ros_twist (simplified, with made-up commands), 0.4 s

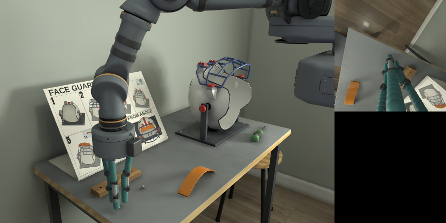R 477 380 35, 0 0 -100, 36 93 0, 21. Camera -15 760 472, 62 -72 -31, -76 -65 0

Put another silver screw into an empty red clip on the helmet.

twist: {linear: {x: 0.004, y: 0.004, z: -0.043}, angular: {x: 0.02, y: 0.01, z: -0.20}}
gripper: {position: 0.021}
